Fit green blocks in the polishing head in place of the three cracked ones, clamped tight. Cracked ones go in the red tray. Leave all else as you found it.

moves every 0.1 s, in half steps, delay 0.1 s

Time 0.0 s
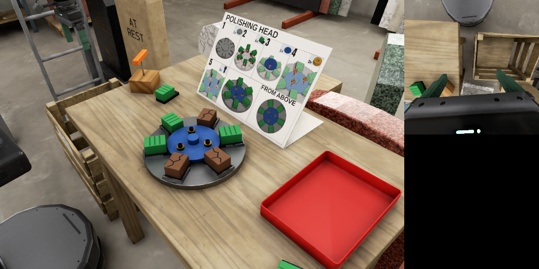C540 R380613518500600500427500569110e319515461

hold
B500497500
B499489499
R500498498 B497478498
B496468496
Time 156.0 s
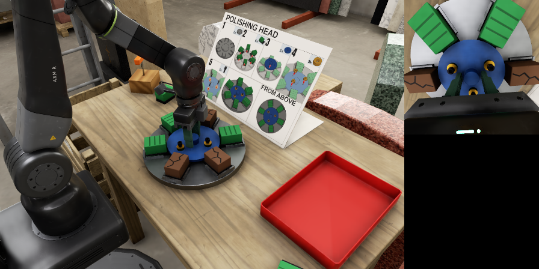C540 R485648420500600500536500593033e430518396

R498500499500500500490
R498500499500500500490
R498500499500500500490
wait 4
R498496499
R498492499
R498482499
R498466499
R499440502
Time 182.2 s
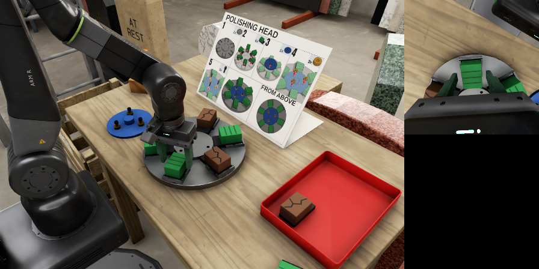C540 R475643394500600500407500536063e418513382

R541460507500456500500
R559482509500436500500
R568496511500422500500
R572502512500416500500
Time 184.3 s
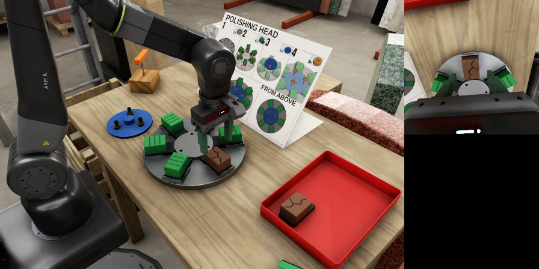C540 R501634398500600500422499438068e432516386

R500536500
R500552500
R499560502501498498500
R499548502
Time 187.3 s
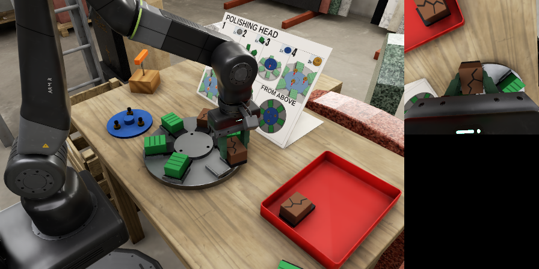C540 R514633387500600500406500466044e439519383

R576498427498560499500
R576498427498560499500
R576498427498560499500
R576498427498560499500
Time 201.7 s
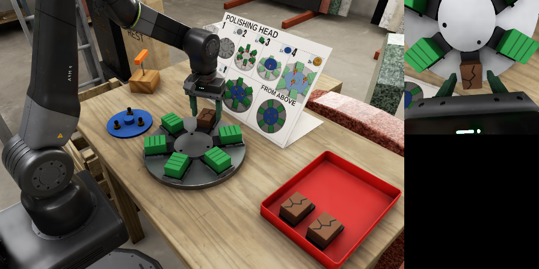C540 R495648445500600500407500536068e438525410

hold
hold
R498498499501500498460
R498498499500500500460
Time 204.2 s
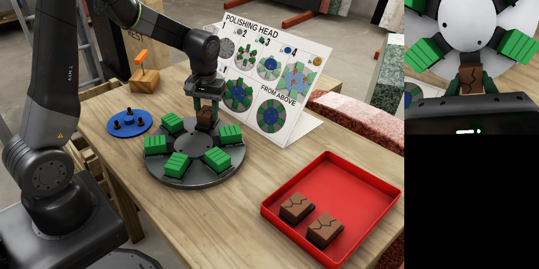C540 R495644444500600500407500536044e437524409

R528438474500506500500
R550456460500510500500
R569476445500512500500
R581490437500514500500
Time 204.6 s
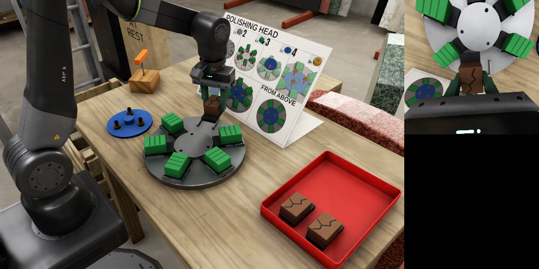C540 R503633438500600500409500541044e435521403

R586498430500516500500
R589498430498516499500
R589498430498516499500
R589498430500516497500
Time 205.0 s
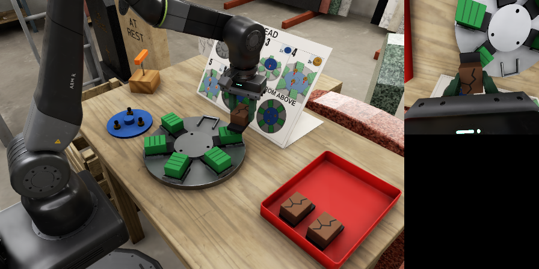C540 R522633423499600500414500552044e446525400

R587498429501518498500
R586496430500516500500
R588496432498516499500
R588498432498516499500
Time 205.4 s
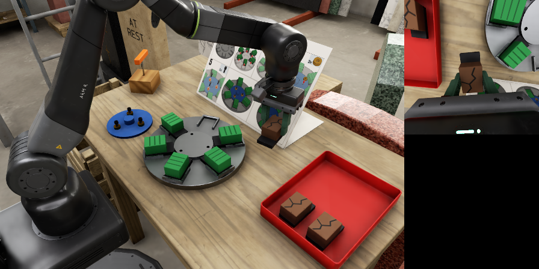C540 R542633408499600500421500562044e459531396

R588498432500516500500
R588498432501516498500
R586498430500516497500
R579502435498516499500
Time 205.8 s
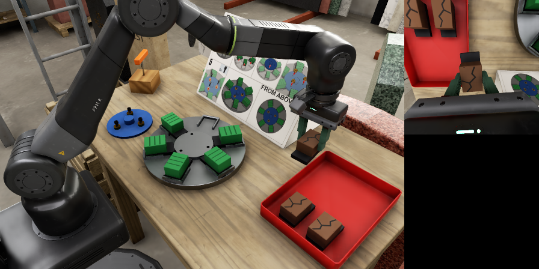C540 R564633391500600500431500572043e477544389

R554520458498510499500
R526536480500504500500
R505524494501502498500
R498506499
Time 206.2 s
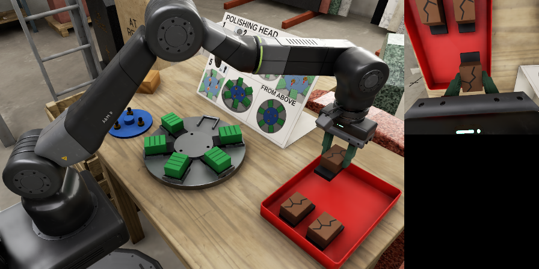C540 R573638385499600500435500576043e484551387

hold
hold
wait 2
R496496502
hold
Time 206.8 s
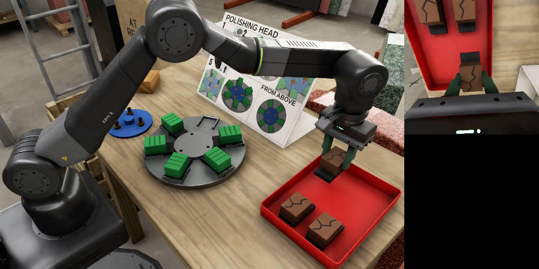C540 R572639385500600500435500576043e484551386

R498496503
hold
R497496500
hold
R500506500
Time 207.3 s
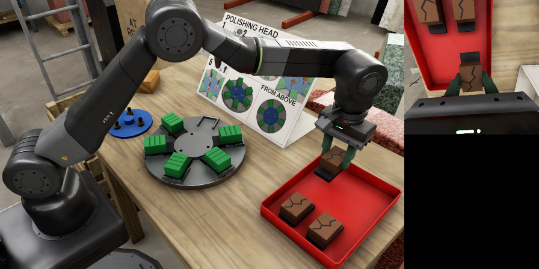C540 R572639385500600500435500576043e484551387

R506524499
R507542498
R501552498
R497544500498500499500
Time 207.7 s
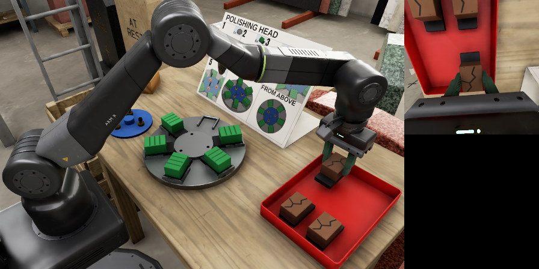C540 R574646385500600500435500576043e486554387

R497526500
R497510500
R497502500
hold
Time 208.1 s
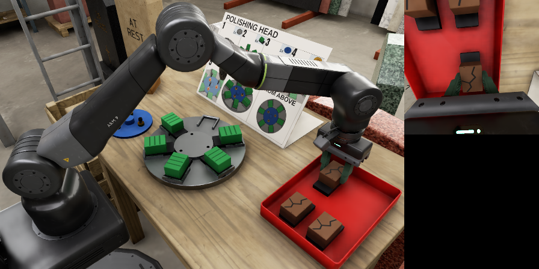C540 R574651385500600499435500576043e488557387

hold
R497500500500500500520
hold
hold
hold
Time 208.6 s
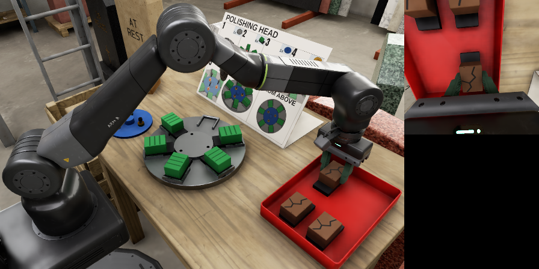C540 R574651385499600499435500576043e488557387

R497500500
hold
R497490500
R497476500
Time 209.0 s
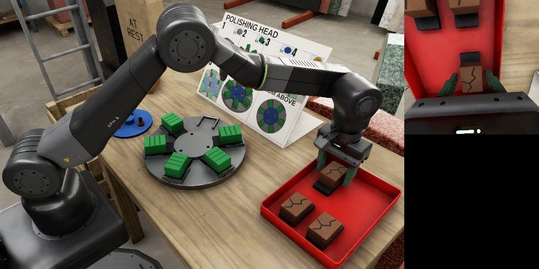C540 R574652385500600499435500576063e488557387

R496454502
R493434505
R481434521500498500529
R461452543
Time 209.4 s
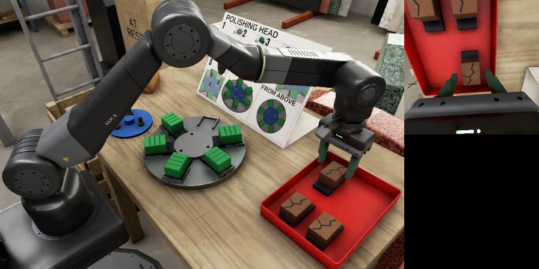C540 R573643385500600499435500576063e486554387

R443476562500496500500
R432490576500494500500
R427496582500494500500
R424498585500494500500
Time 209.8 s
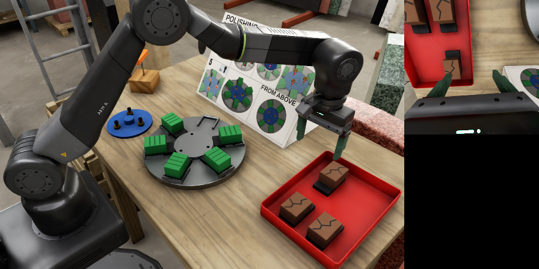C540 R561637400500600499432500573092e473542394

R423498584500494500500
R424498583500494500500
R426498584500494500500
R426498584502494501500
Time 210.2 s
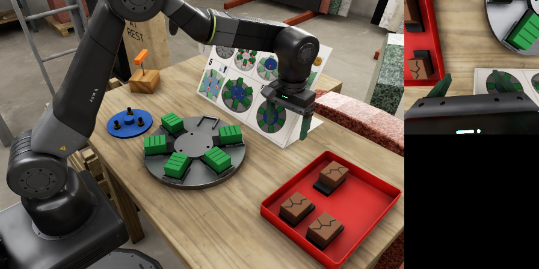C540 R544637418500600499429501570092e462535402

R426498584502494501500
R426498584500494500500
R426500584500494500500
R426498584502494501500
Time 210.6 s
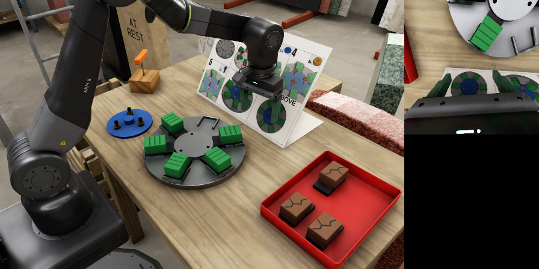C540 R531637435500600499426501567092e455532407

R424498583502494501500
R426498584500494500500
R426500584500494500500
R427500582
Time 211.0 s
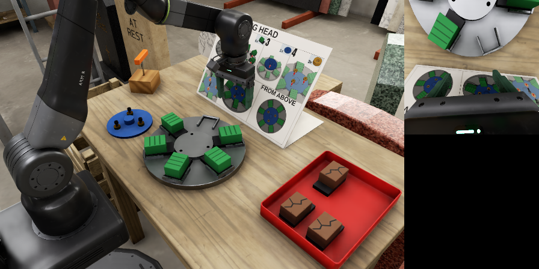C540 R514637453500600499423501564092e446530414

R425498581502494501500
R425498581502494501500
R426498584500494500500
R427500582500494500500
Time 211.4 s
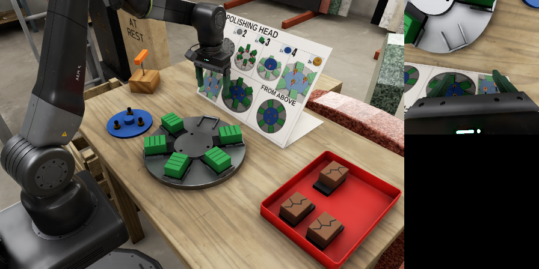C540 R496637474500600499420501561092e436530423

R427500582502494501500
R427498582502494501500
R430498582503494500500
R431500580500494500500
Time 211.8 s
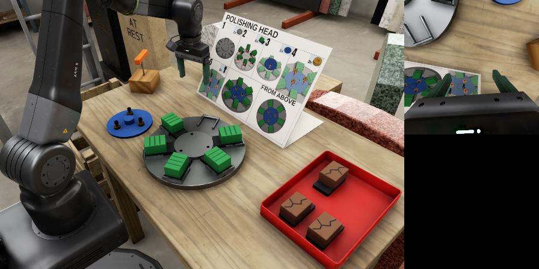C540 R482637490500600499418501557092e431532429

R442498579500494500500
R460498576502494501500
R481498569502494501500
R501500567502494501500
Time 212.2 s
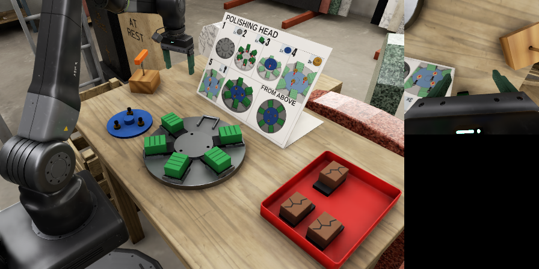C540 R470637508500600499415501553092e426537438

R524500563502494501500
R544498558500494500500
R565498554501494498500
R581498552503494500500
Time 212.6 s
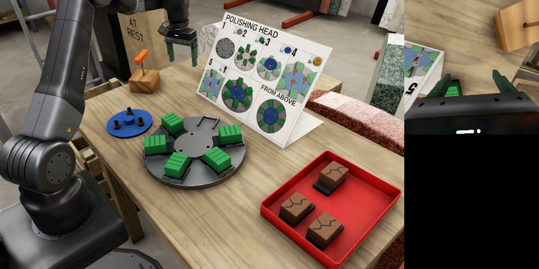C540 R476637524500600499413501549092e431550451

R588502547502496501500
R584508542500496500500
R560508527501496498500
R528502510
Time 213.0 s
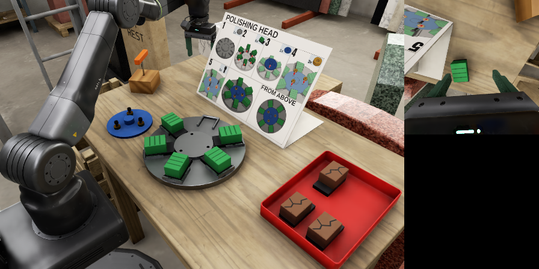C540 R492638533500600499411500546092e440566458

hold
hold
hold
hold
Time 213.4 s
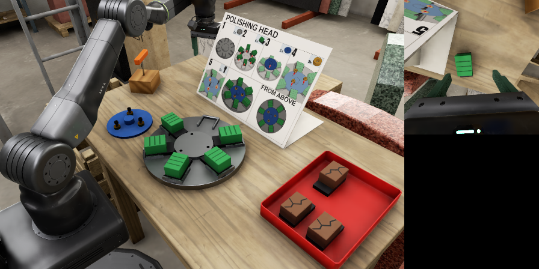C540 R496638535500600500411500545092e442570460

hold
R501498496
hold
R501498496
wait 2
R500518497
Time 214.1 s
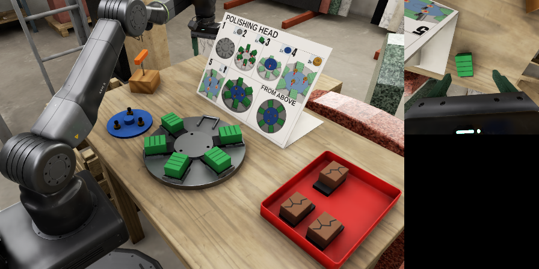C540 R496638535500600500411500545092e442570459

R500538497
R500558497500502500500
R500564497
R500550497
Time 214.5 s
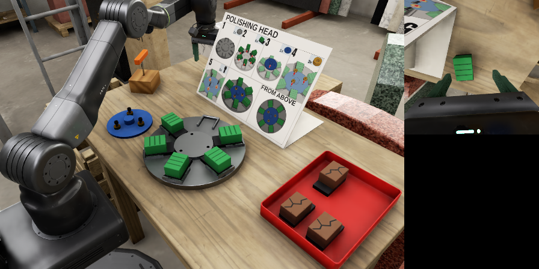C540 R496646534500600499411500546092e443571460

R500528497
R500510497
hold
hold
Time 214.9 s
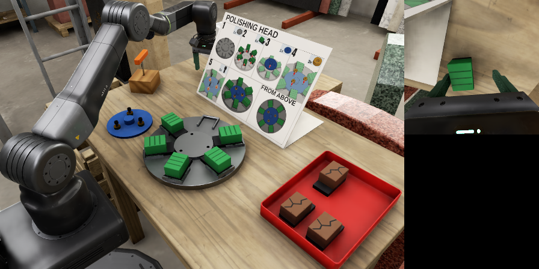C540 R496654534500600500411500546092e443574461

R500498497500500500460
R500498497500500500460
R500498497500500500460
hold
R500496497502500501460
R498498499502500501460
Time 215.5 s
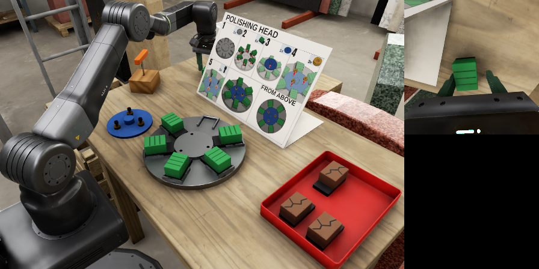C540 R496654534500600500411500546053e443574461

R500498497500500500460
R500498497500500500460
R500498497500500500460
hold
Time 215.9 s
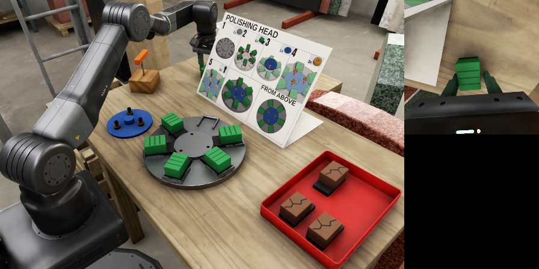C540 R496654534500600500411500546047e443574461

R498498499500500500460
R498498499501500498490
R500498497500500500490
R500498497500500500490
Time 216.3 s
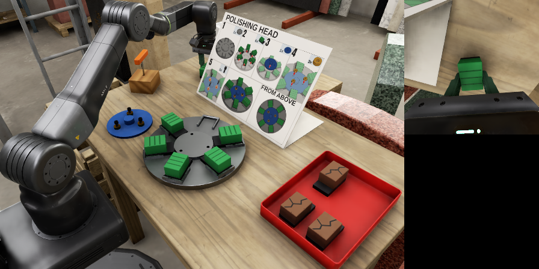C540 R496654535501600500411501546044e443574461

hold
hold
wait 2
R500482497
R500464497
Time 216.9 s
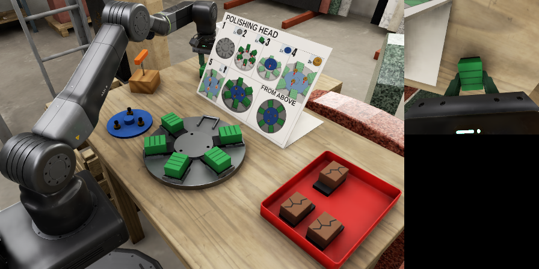C540 R496654535500600499411501546044e443574461

R498436496502502501500
R493420492502506501500
R484422482500516500500
R470438471500528500500
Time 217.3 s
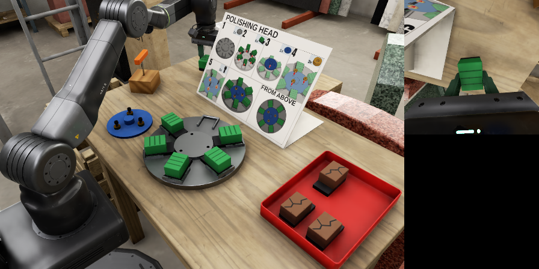C540 R495641534500600500413500549044e441566458

R454456455500546500500
R439470441500560500500
R425484430500572500500
R420494424500580500500
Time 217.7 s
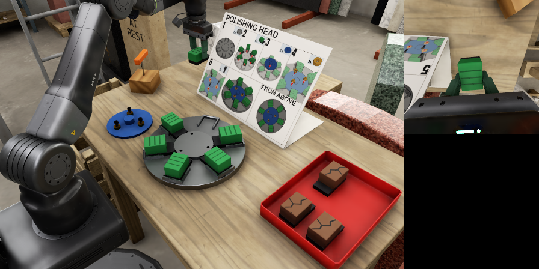C540 R486633525500600500432500574044e435552450

R424496419499582502500
R435496418499584502500
R452496416500584500500
R466496414500584500500
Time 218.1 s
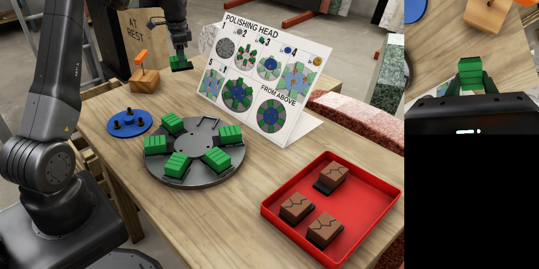C540 R470633509500600500487500599044e426536437

R486496412499584502500
R504498408499584502500
R523498406500584500500
R538496405500584500500
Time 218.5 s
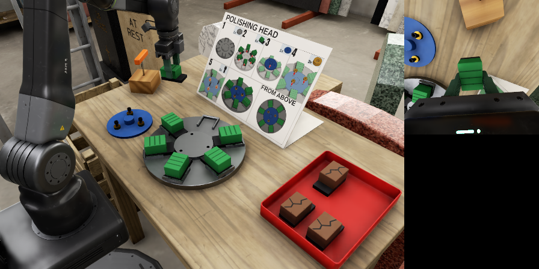C540 R467633487500600500555500583044e422525421

R549496403500584500500
R557496402500582500500
R560496402500582500500
R560496402498584499500
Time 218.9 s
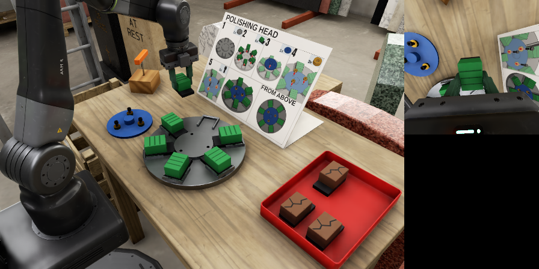C540 R477633469499600500591500542044e425522413

R560498402498584499500
R556500407498578499500
R544514428500560500500
R526528454500538500500
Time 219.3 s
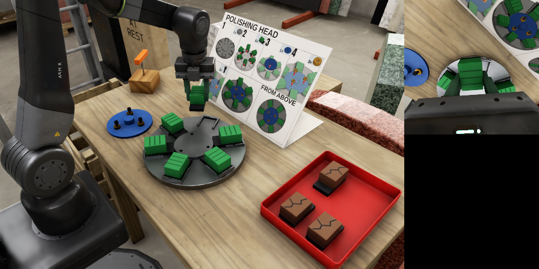C540 R490633448500600500598500481044e429520404

R512520479498518499500
R502504494498506499500
hold
hold
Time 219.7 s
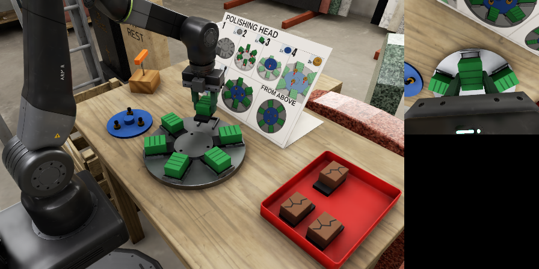C540 R494637442500600500593500463044e432521404

hold
R498498499
hold
hold
R498498499
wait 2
R497516500
R497534500
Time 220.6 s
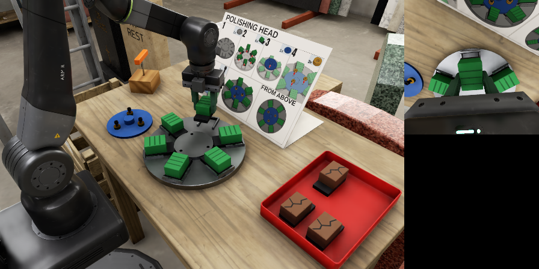C540 R494639442500600500593500463044e433521405

R499546502
R499546502
R498534499
R498518499
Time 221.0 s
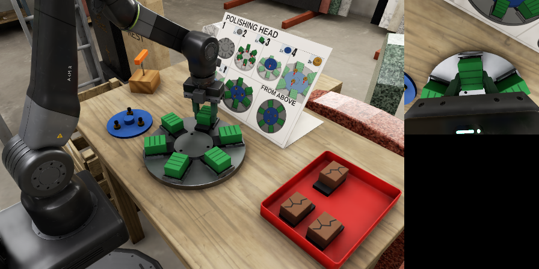C540 R494648443500600500593500463044e437524409

R498506499
hold
hold
R498500499500500500520
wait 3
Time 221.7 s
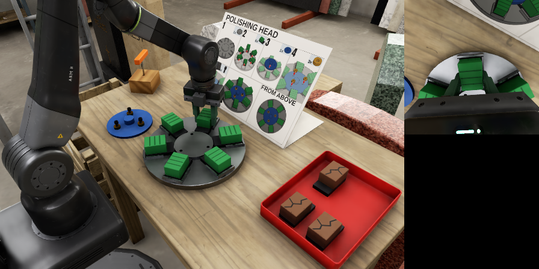C540 R494649443500600500593500463044e438524410

hold
hold
R500490500
R500476500
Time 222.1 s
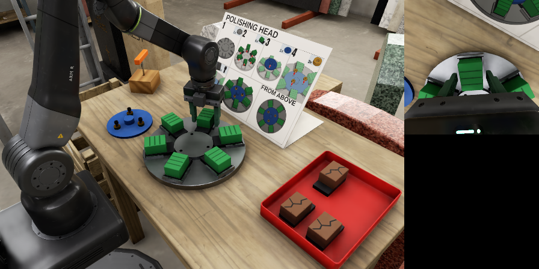C540 R494649443500600500593500463064e438525410

R496454499500498500500
R491434498500494500500
R471436505500480500486
R439460513500458500500
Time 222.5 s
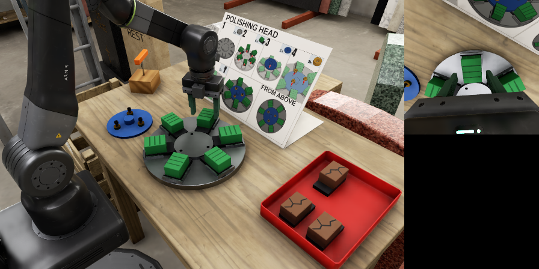C540 R492638443500600500594500467064e431520404

R411482519500440500500
R394496521500428500500
R387502523500422500500
R387504523502422501500
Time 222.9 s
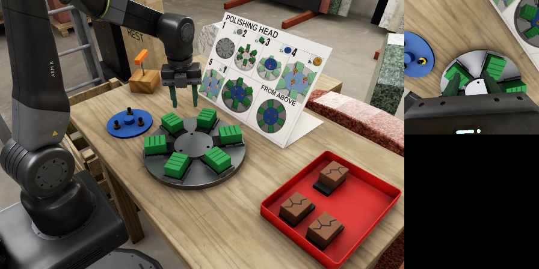C540 R473635447500600500599500514050e419516400

R387504523502422501500
R386504522499420502500
R384504523499420502500
R386504524500422503500
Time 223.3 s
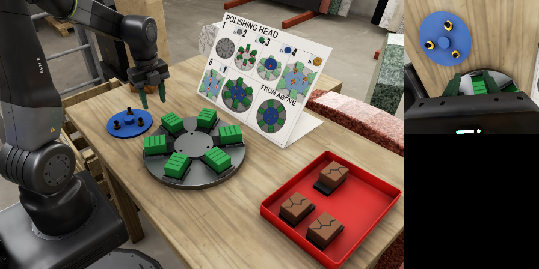C540 R451636452501600500579500562050e411514397

R405514519502434501500
R433528513502454501500
R464530507500474503500
R488516503500490503500
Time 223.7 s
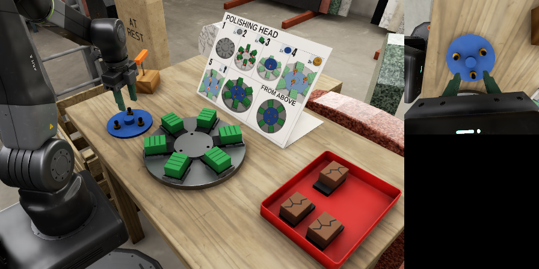C540 R431639456501600500541500591050e405514397

hold
hold
R500500500500500500500
hold
